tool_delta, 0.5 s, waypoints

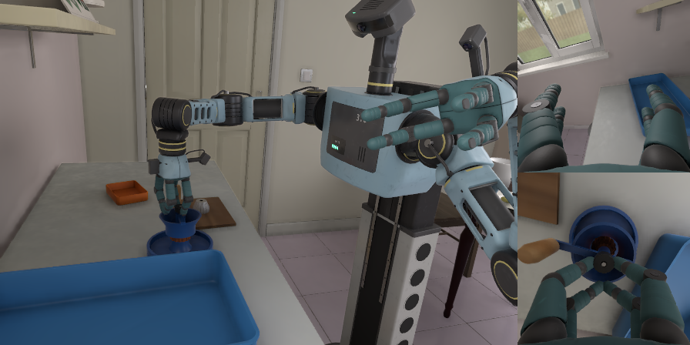R -175 369 812, 0 100 0, 56 0 -83, 19, tips 19 -18 130, 19 18 131, -19 5 126, -19 -6 126. L 178 72 417, -87 22 -43, -38 26 89, 112, tips 19 66 131, 19 -66 131, -19 -66 131, -19 66 131. Base. Camera 495, 2 31 95, 100 -7 0

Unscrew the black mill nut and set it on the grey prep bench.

R514518500500500353485t499519492i500470484m500485491r500515491 L500500500 B500500500
